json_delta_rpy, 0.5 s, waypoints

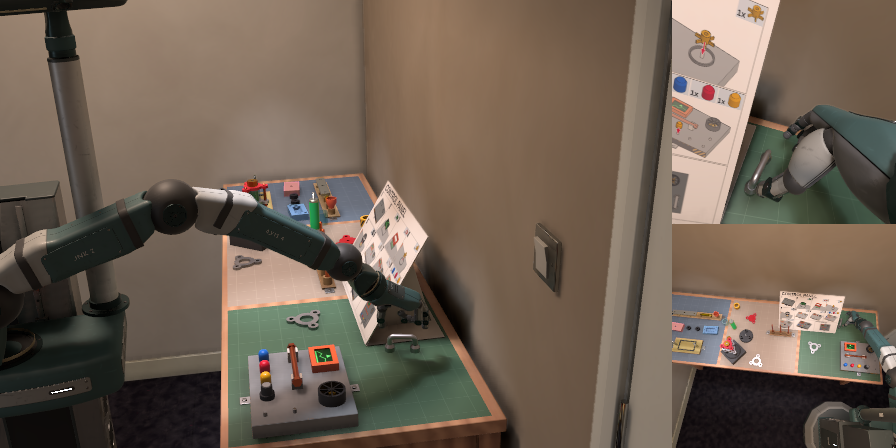R -48 774 79, -35 13 -93, 35 94 0, 52, tips 15 1 124, 15 92 126, 7 44 74. Base. Camera 1293 335 867, -91 20 -36, 23 97 -4

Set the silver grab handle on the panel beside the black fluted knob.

{"arm": {"position": {"x": -15.0, "y": 4.5, "z": -32.4}, "rotation": {"roll": -0.1, "pitch": 0.1, "yaw": 0.9}, "thumb": {"thumb_x": 0.0, "thumb_y": 0.1, "thumb_z": 0.0}, "index": {"index_x": 0.0, "index_y": 0.2, "index_z": 0.0}, "middle": {"middle_x": 0.0, "middle_y": -0.2, "middle_z": -0.6}}, "base": {"forward": 0.1, "left": 0.0, "turn_left": 0.0}}
